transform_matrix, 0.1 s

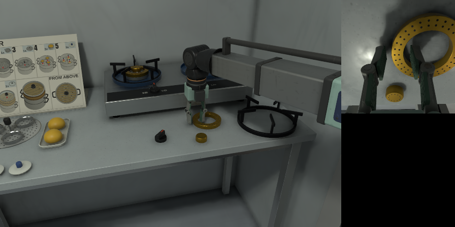R 744 279 22, 0 0 -100, 0 -100 0, 35. Camera -70 530 531, 85 -17 -50, -21 -98 -3
matrix: 1.000 0.002 0.001 0.744 0.002 -1.000 0.004 0.279 0.001 -0.004 -1.000 0.022; gripper: 0.035

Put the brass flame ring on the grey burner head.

matrix: 1.000 0.002 -0.008 0.744 0.002 -1.000 0.002 0.279 -0.008 -0.002 -1.000 0.022; gripper: 0.000
